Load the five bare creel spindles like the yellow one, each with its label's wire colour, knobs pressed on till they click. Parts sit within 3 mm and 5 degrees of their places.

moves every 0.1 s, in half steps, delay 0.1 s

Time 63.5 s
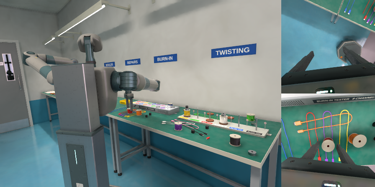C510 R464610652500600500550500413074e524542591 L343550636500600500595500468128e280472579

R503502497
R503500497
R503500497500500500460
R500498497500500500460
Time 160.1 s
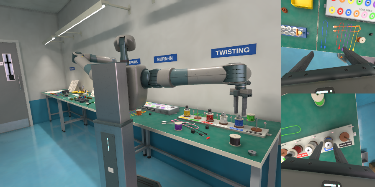C510 R661591513500600500531500405046e609518445 L427549678500600500584500446128e353471638

R598494577501486496500
R604514582501482493500
R607524585503480491500
R607526585503480491500e552530616
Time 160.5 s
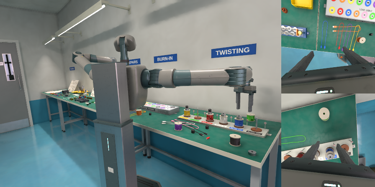C510 R676590525502600501538501408074e618522458 L428550678500600500584500446128e353471638

R607528585503482491500e548528626
R607528582503484491500e543524632
R598530577503488491500
R576530559501492493500
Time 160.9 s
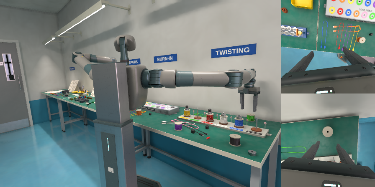C510 R693595539505600504547501412074e625527478 L428549678500600500584500446128e353471638

R553530540
R529520522
hold
hold
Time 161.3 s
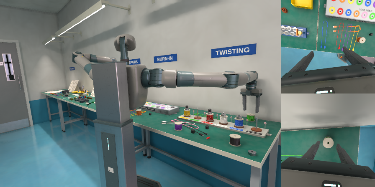C510 R702599546506600504549500413074e629530492 L428550678500600500584500446128e353471638

hold
hold
R500518500500500500500
R501540499
R501564499
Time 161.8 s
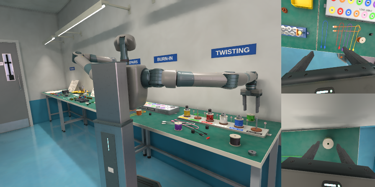C510 R702600546507600504549500413074e629530493 L428549678500600500584500446128e353471638

R500572500
R499562499
R497544500
hold
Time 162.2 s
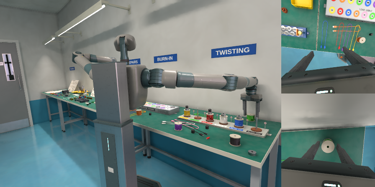C510 R703611546507600504549500413074e629534495 L428549678500600500584500446128e353471638

R497510500
R499502499
hold
hold
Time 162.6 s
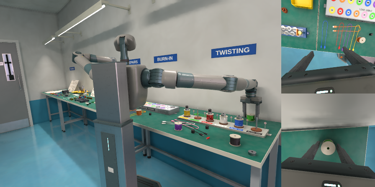C510 R703614546507600504549500413074e628536495 L428549678500600500584500446128e353471638

R499496499500500500460
R499498499500500500460
R497498500500500500460
R497498500500500500490
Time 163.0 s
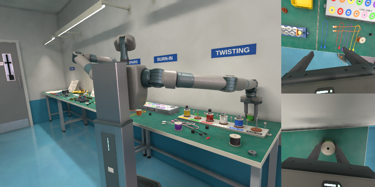C510 R703614546507600504549500413052e629536495 L428549678500600500584500446128e353471638

R497498500500500500490
R499498499500500500490
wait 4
R499470499
R496438499
R492398500
R483372503
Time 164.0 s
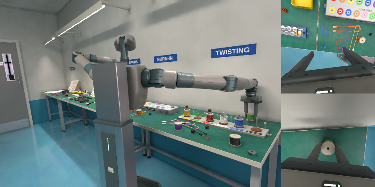C510 R703611546507600504549500413052e629535495 L428549678500600500584500446128e353471638

R456368508
R428380514
R396410522
R373438526
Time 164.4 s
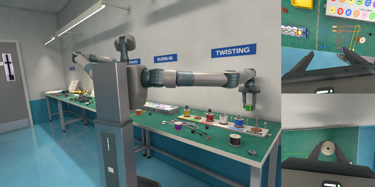C510 R698592547507600504549500413052e628528489 L428549678500600500584500446128e353471638

R358466530
R351482532
R348492532
R347496533
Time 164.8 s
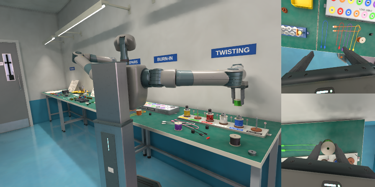C510 R678584552508600504549499413052e626526478 L428549678500600500584500446128e353471638

R347498533
R347498533
R348498532
R348498532e506496508
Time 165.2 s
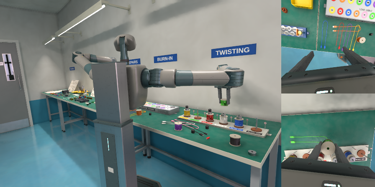C510 R654584557508600504549499413052e624525474 L428549678500600500584500446128e353471638

R347498533
R349498533
R352500533
R361506530
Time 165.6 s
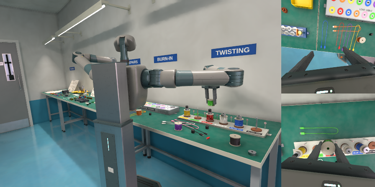C510 R631584563508600504549499413052e625525475 L427550678500600500584500446128e353471638

R385510525
R414514518
R448512508
hold
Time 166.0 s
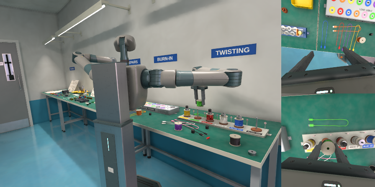C510 R613585567508600504549499413052e627526482 L427550678500600500584500446128e353471638

R489502500
hold
hold
hold
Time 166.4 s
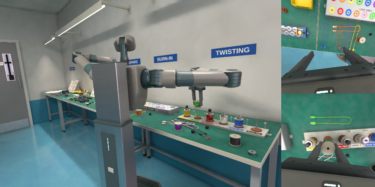C510 R609586568507600504549500413052e627527484 L427549678500600500584500446128e353471638

R500506500
R501516499
R501524499
R501530499
R500546500
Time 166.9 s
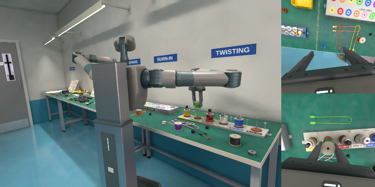C510 R609588568507600504549500413052e627528484 L427550678500600500584500446128e353471638

R499564499
R499580499
R499586499
R499572499
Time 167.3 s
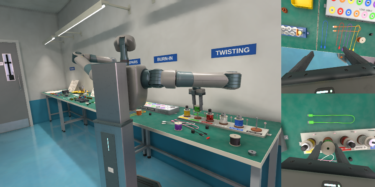C510 R609598568507600503549500413052e627531483 L427550678500600500584500446128e353471638

R499554499
R499530499
hold
hold
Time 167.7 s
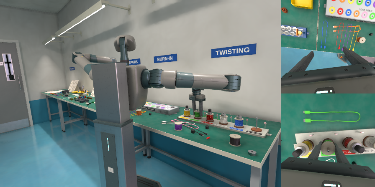C510 R609608568507600504549500413052e627534484 L427550678500600500584500446128e353471638

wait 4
R500498497
hold
hold
R499500499500500500514
hold
hold
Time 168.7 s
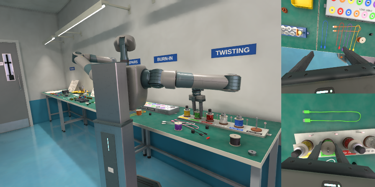C510 R609608568507600504550500413060e627534483 L427550678500600500584500446128e353471638

hold
R500484497
R500458497e501482501
R500424500e503472503
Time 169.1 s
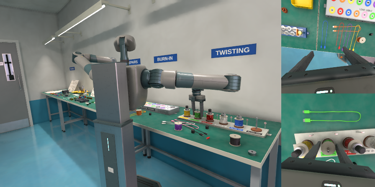C510 R609608568507600504550500413066e627534483 L427550678500600500584500446128e353471638

R499392504e504466510
R492388528500498500500e511474538
R486404564500492500500e517480577
R480438600499486501500e520496621
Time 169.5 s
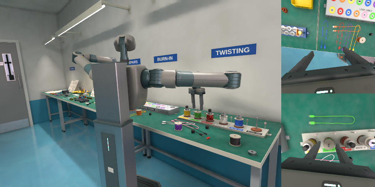C510 R609592570507600504550500413066e627529484 L427550678500600500584500446128e353471638

R475472622499480501500
R472496634497474503488
R471506638497470503500
R469510639497468503500
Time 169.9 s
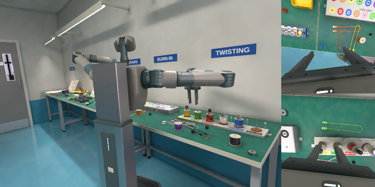C510 R605588589505600503559500420054e630530504 L427550678500600500584500446128e353472638

R469512639499466501500
R469512639499466501500
R469512639499464501500
R469512639499464501500
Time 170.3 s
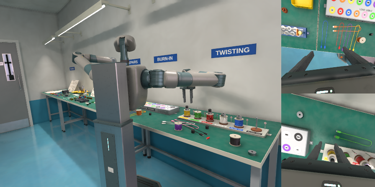C510 R601590612503600502573499432054e628532528 L427550678500600500584500446128e353472638

R471514638499466501500
R471514638499468501500
R472512639499470501500
R472516639500472503500
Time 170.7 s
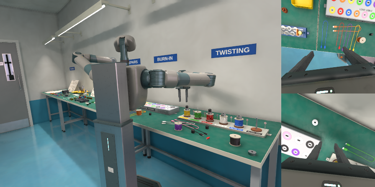C510 R596592634501600500585499447054e622533550 L427550678500600500584500446128e353472638

R474520638501476501500
R476540621501482501500
R481566598
R489580564
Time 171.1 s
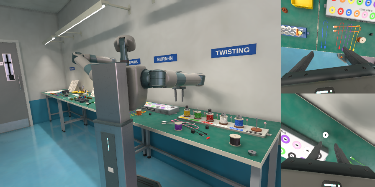C510 R591596655499600499591500458054e610534570 L427550678500600500584500446128e353472638

R495576534
R502556513
R501532501
R501512499501500499500
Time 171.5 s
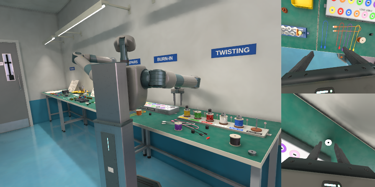C510 R590608662499600500591500459054e604539578 L427550678500600500584500446128e353472638

hold
R500500497
hold
hold
hold
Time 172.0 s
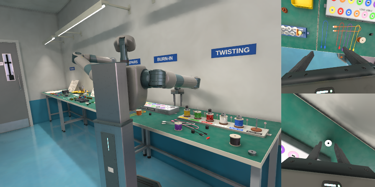C510 R590609662500600500591500459054e604540578 L427550678500600500584500446128e352472638

hold
R501498496
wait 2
R503520497
R501540499
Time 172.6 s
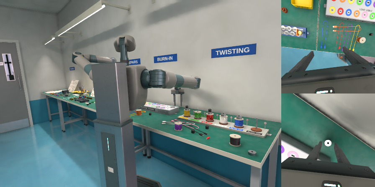C510 R591609662500600500591500459054e604540577 L427550678500600500584500446128e353472638

R501546499
R500536497
R500520497
hold
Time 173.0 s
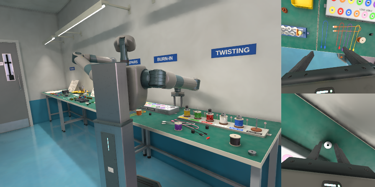C510 R591615662500600500591500459054e603543577 L427550678500600500584500446128e353472638

hold
hold
R501500499501500499460
R501500499500500500460
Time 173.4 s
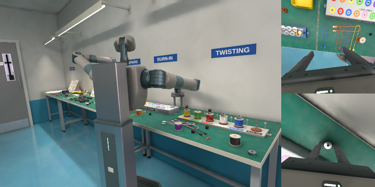C510 R591616662500600500591500459054e603544577 L427550678500600500584500446128e353472638

R500500497500500500460
R500498497500500500490
R500498497500500500490
R500498497500500500490
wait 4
R500470497
R501438496
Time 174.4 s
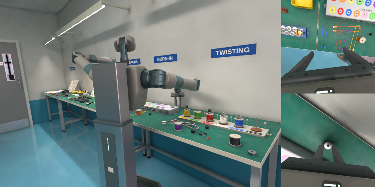C510 R591616662500600500591500459032e603544577 L427550678500600500584500446128e353472638

R503398491
R502374483
R507372457
R514384428500502500500
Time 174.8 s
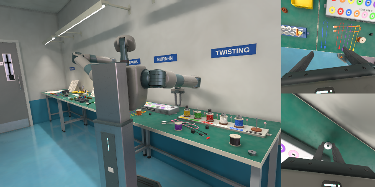C510 R591604661500600500591500459032e605538576 L427550678500600500584500446128e352472638

R521412393
R524440371499504501500
R526466356499504501500
R527484349499506501500
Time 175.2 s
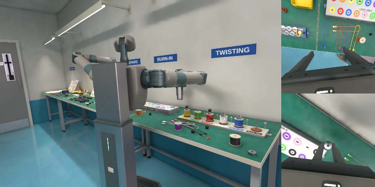C510 R593589648501600501591500458032e614530565 L427550678500600500584500446128e353472638

R526492348499506501500
R527496347499506501500
R527498347499506501500
R527498347499506501500
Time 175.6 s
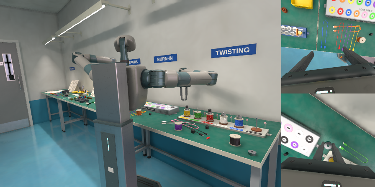C510 R598586625501600501589500455032e624530544 L427550678500600500584500446128e352472638

R527500347499506501500
R526500348499506501500
R526500348497506500500
R527500349497506500500e503486349
